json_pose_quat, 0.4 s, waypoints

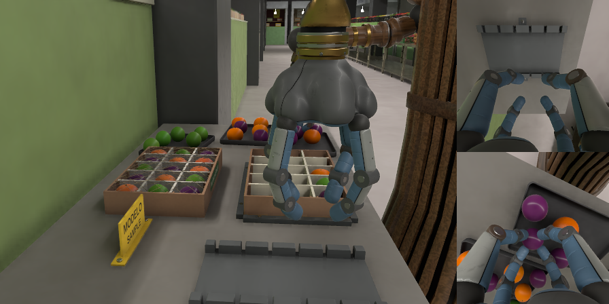R 268 -324 869, 0 -1 -100, 70 71 -1, 32, tips 0 -26 178, 26 0 178, 0 26 178, -26 0 178. L 639 503 980, 0 0 -100, -92 -40 0, 55, tips 0 37 179, 37 0 179, 0 -37 178, -37 0 179. Camera 891 965 1195, -27 -92 -28, -96 28 0
{"right": {"position": [0.268, -0.324, 0.869], "rotation": [0.001, -0.381, -0.925, 0.003], "gripper": 0.032, "thumb": [0.000, -0.026, 0.178], "index": [0.026, 0.000, 0.178], "middle": [0.000, 0.026, 0.178], "ring": [-0.026, 0.000, 0.178]}, "left": {"position": [0.639, 0.503, 0.980], "rotation": [0.001, 0.836, -0.548, -0.002], "gripper": 0.055, "thumb": [0.000, 0.037, 0.179], "index": [0.037, 0.000, 0.179], "middle": [0.000, -0.037, 0.178], "ring": [-0.037, 0.000, 0.179]}}

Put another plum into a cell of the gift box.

{"right": {"position": [0.269, -0.324, 0.883], "gripper": 0.018, "thumb": [0.000, -0.021, 0.176], "index": [0.019, 0.000, 0.175], "middle": [0.000, 0.020, 0.175], "ring": [-0.019, 0.000, 0.175]}, "left": {"thumb": [0.000, 0.038, 0.179]}}
